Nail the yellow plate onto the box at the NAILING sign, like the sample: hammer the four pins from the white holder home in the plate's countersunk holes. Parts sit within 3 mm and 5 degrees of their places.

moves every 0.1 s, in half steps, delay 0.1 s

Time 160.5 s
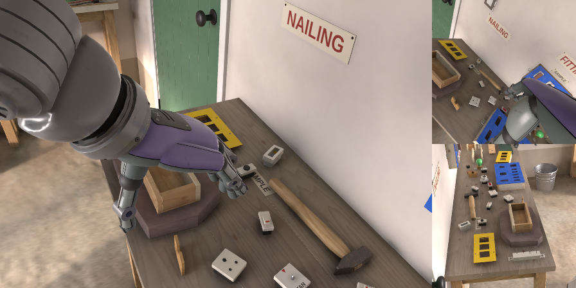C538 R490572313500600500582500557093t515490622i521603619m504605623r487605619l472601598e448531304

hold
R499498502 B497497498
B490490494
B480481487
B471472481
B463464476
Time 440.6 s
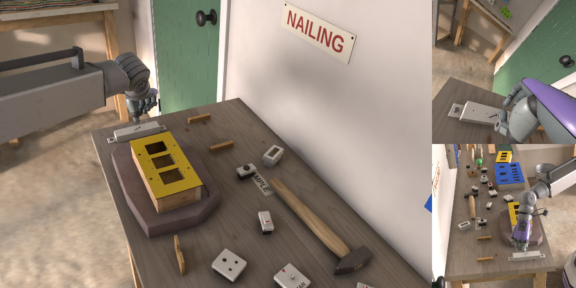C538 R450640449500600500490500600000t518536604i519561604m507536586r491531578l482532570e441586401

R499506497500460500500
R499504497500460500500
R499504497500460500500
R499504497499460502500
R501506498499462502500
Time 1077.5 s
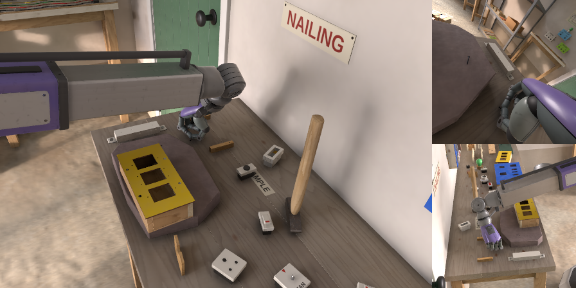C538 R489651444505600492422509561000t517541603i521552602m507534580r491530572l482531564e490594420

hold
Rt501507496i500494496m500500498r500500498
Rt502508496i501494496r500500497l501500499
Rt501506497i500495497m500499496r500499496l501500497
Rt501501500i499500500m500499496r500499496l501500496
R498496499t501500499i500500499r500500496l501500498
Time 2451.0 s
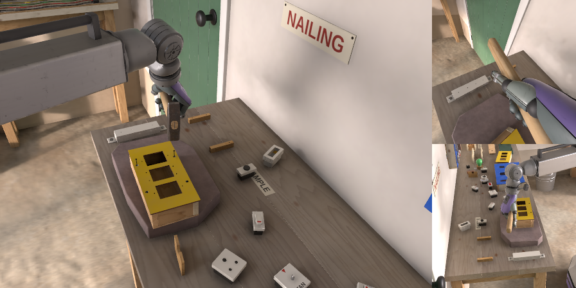C538 R468627423459590485555538574000t578585582i522534568m506534572r489532573l473534564e457571390

R499298494m500500495r500499495l500500498
R497426493498500499500
R500620500
R500716500l500500498
R499568497
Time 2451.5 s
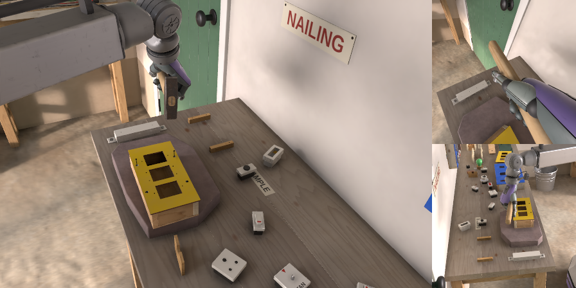C538 R468614423460590485556537574000t578585582i522533568m506534571r489532571l473533563e457560390

R501346496
R499300494l500500498
R496424495
R500620500i500500496
R501716498l500500498
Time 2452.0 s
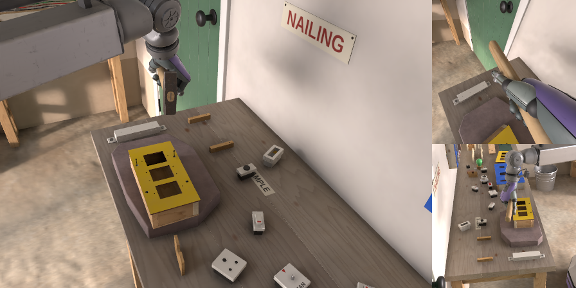C538 R467606423460590485556537574000t578585581i522533568m506534572r489532571l473532562e457553389

R499568497
R499348497
R499302494
R497426493l500500498
R501620498
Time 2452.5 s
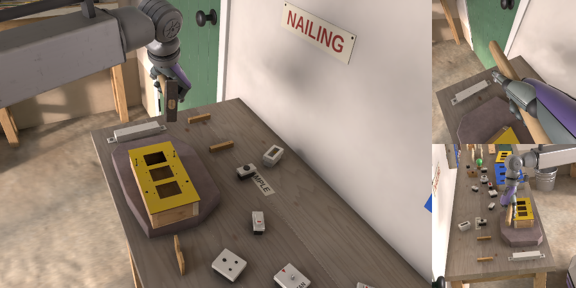C538 R468607423460590485556537574000t578585581i522533568m506534571r489532570l473532562e457554389

R502716501
R501566498l500500498
R499350497
R497298493
R496402495
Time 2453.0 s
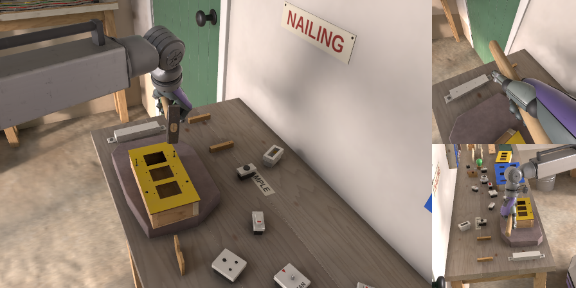C538 R468617423459590485555538574000t578585581i522533568m506534572r489532571l473531561e457562390

R501482498l500500498
hold
hold
hold
hold
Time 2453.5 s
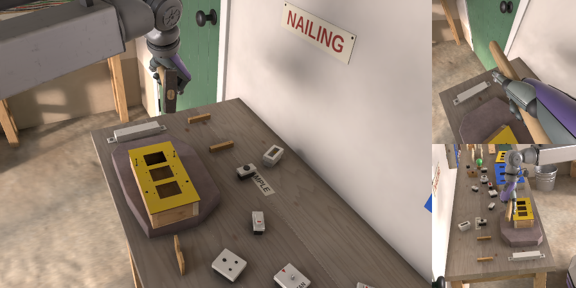C538 R468605423459590485555538574000t578585581i522533568m506534571r489532570l473531560e457552390

R499496502502498497500
R498496503503498495500
R499496502503498495500
R500518500
R501632498
R499716497
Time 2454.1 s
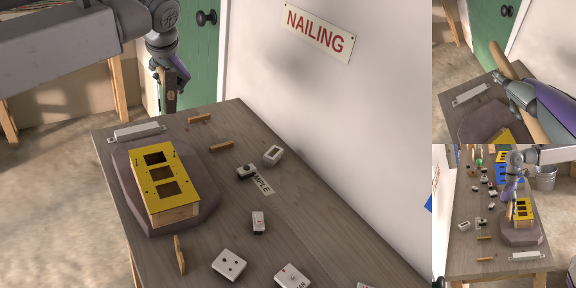C538 R468606424461591487555534576000t578585581i522533568m506534571r489532570l473531560e456553389

R498570496
R499346497
R497302493
R496424495
R500620500r500500496
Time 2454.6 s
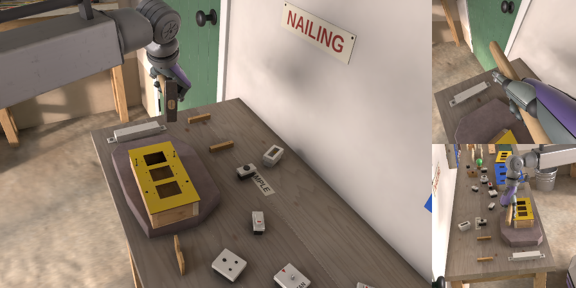C538 R468607423462592487556534576000t578585581i522533568m506534571r489532570l473531560e456554389

R502716501
R499568497l500500498
R501348496
R497300493
R496426495
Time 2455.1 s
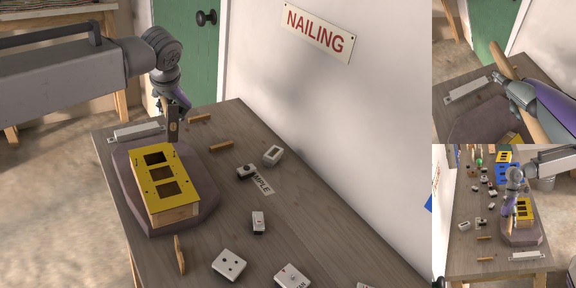C538 R468617424461591487555534576000t578585581i522533568m506534572r489532570l473531560e456562389

R500620500
R503718499
R501568498r500500496
R499346497
R497300493
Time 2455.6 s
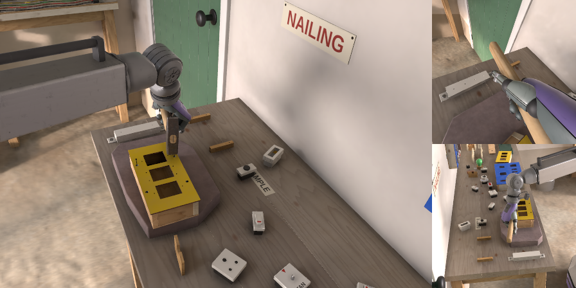C538 R468630424460591486555535576000t578585581i522533568m506534572r489532570l473531560e457573389

R497422493
R502620501
R502718501
R499568497
R499350494
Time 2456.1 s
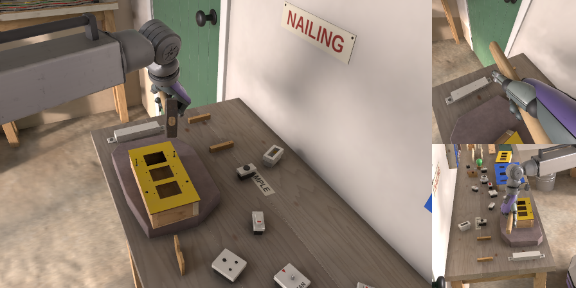C538 R468627424461591486555535576000t578585581i522533568m506533571r489532569l473531560e457571389

R499298494
R496404495
hold
hold
hold
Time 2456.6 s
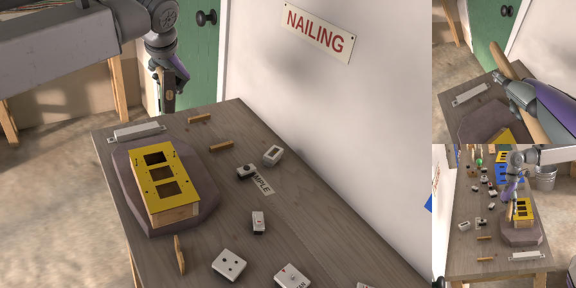C538 R467605424462591487555534576000t578585581i522533568m506534571r489532569l473531560e456553389

hold
hold
R501496498501498498500
R503498499504496498500
R503500499507496497500
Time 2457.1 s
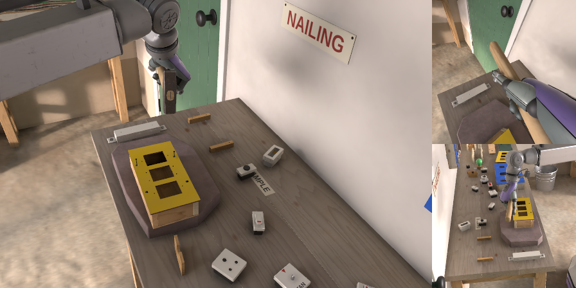C538 R468605424462592488555533577000t578585581i522533568m506534571r489532569l473531560e456553389

R503500499507496497500
R502498497
R501518496501498498500
R501632498
R501716498
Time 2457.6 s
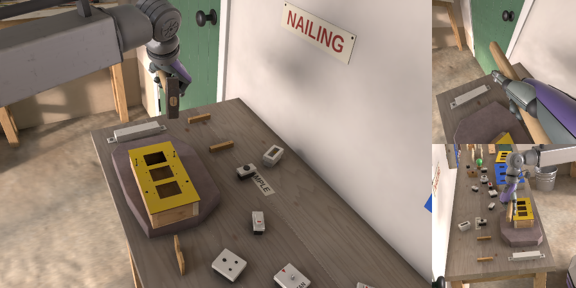C538 R468609424463592491553529580000t578585581i522533568m506533571r489532569l473531559e457555387

R499572497
R499348497
R496300495m500500495r500500496
R496420495l500500498
R501620498
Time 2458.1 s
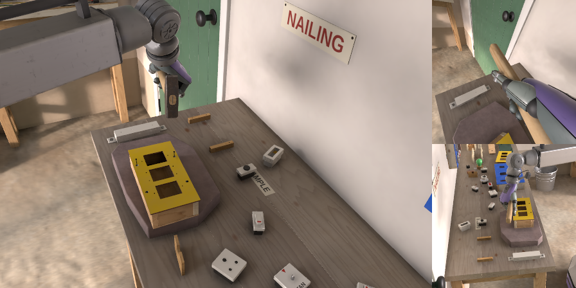C538 R468606424463593491553529580000t578585581i522533568m506533571r489532568l473530559e457556387

R503720499
R501570498l500500498
R501342496r500500496
R497298493
R497426493
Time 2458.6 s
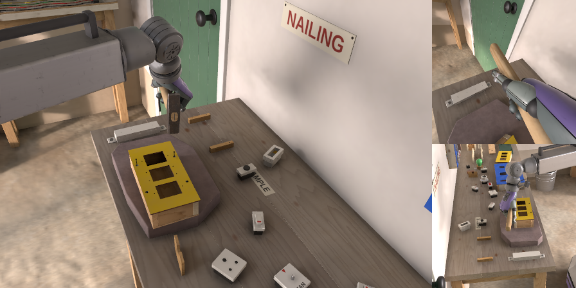C538 R469611424463593491553529580000t578585581i522533568m506533571r489531568l474530558e457564387

R500622500l500500498
R502720501
R499570497
R501344496r500500496
R497298493
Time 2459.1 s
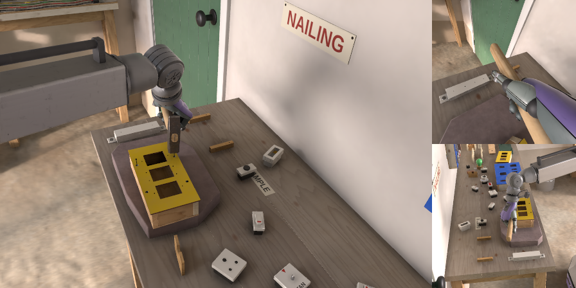C538 R469625425462592491553530580000t578585581i522533568m506533571r489531568l474530557e457575387

R496422495
R500620500
R503720499
R501568498
R501344496l500500498
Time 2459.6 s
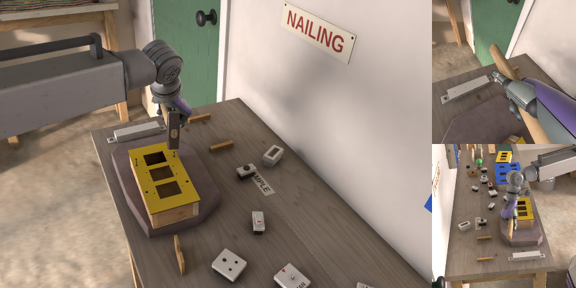C538 R468634424462592490553530579000t578585581i522533568m506533570r489531567l474530557e457573387

R497296493m500500495r500500496
R497400493
R500482500
hold
hold
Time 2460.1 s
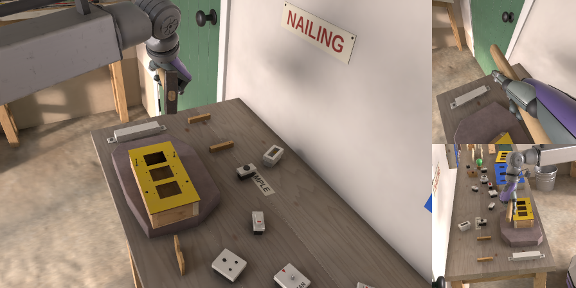C538 R468606424463592491553529580000t578585581i522533568m506533570r489531567l474529557e457554387

hold
hold
R501496498502500497500
R503498499505500496500
R503498499508498496500
R502498501508498496500
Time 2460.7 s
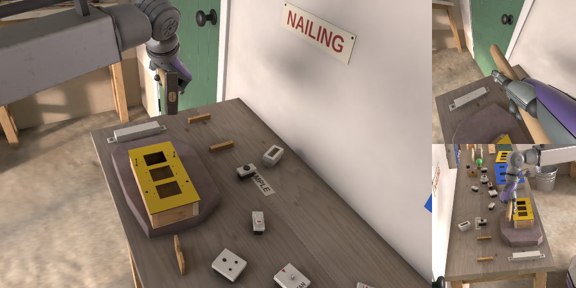C538 R469606425464593493553526580000t578585581i522533568m506533570r489531567l474529557e456554386

R500496500505498496500
R499520497
R499634497
R499718497
R498566499
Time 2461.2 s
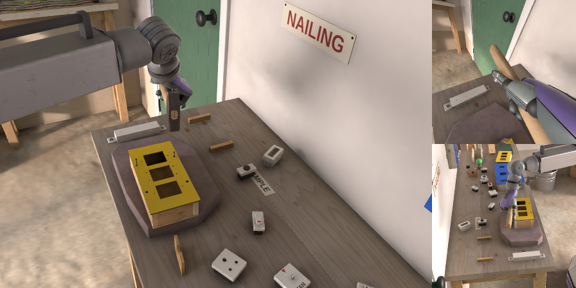C538 R469623425465594496553523582000t578585581i522533568m506533570r489531567l474529557e456563385

R499350497
R496302495m500500495r500500496l500500498
R496424495
R500618500
R503716499l500500498
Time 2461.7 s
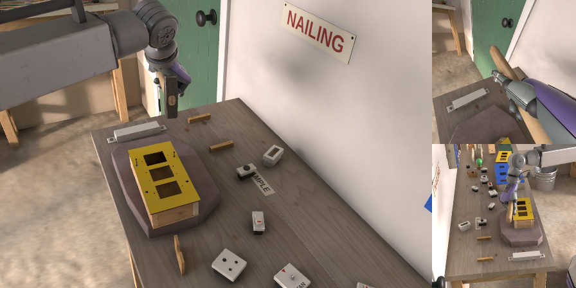C538 R469610425466594497553522582000t578585581i522534568m506533570r489530566l474529556e456557384

R501568496
R501348496
R499300494r500500496
R496426495l500500498
R500622500
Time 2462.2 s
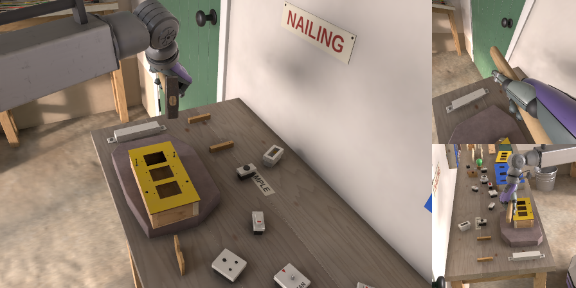C538 R469607425466594497553522582000t578585581i522534568m506532570r489530566l474528555e456557384

R502718501
R499570497l500500498
R499348497
R497298493r500500496
R496426495l500500498
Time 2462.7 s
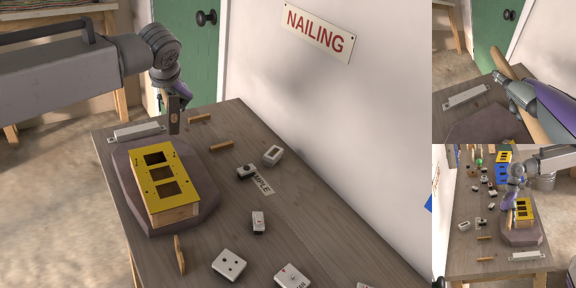C538 R469612425466594497553522582000t578586581i522534568m506533570r489530566l474528553e456565385

R500620500
R503718499
R501572496l500500498
R501344496
R497300493
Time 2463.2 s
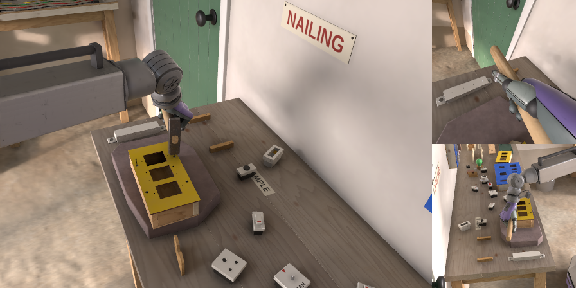C538 R469626426465594496552523582000t578586581i522534568m506533570r489530566l474527551e456577385

R496400495l500500498
Rr500500496
hold
Rl500500498
hold
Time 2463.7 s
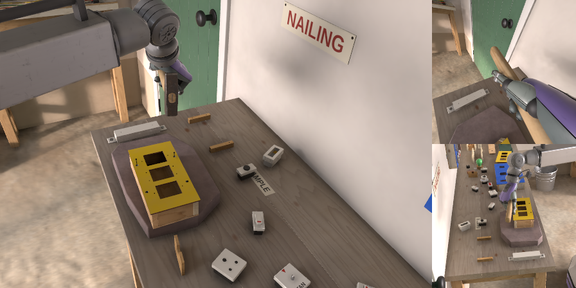C538 R469607425466594496553522582000t578586581i522534568m506532570r489530565l474527549e456556384

hold
R500496500502498497500l500500498
R502496501505498496500
R502496501506498494500
R502496501506498494500l500501498
R500496500505498496500
